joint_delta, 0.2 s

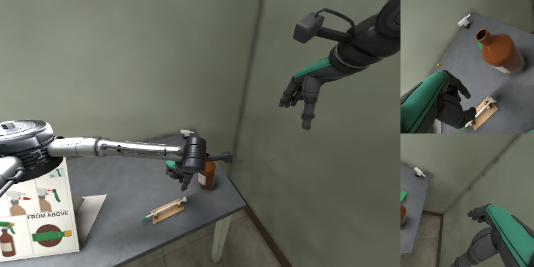R joints -8 130 34 119 104 -60 52, 443 -211 1255, 0 0 -100, 100 0 0, 96, tips 15 -12 123, 21 106 124, 4 106 125, -13 107 122, -28 104 102. L joints 88 33 -97 120 56 -104 103, 392 91 998, -18 16 -97, -92 -39 11, 10, tips 15 -28 123, 16 -64 124, 6 -43 73, -10 -40 65, -21 -39 59. Torso joints 340. Base. Camera 107 6 1414, 82 6 -58, 7 -100 0

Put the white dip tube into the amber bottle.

R500500500500501500500500 L491463430470457495595506t499504501i499495501m500500500r500500501l500500500 B500500500
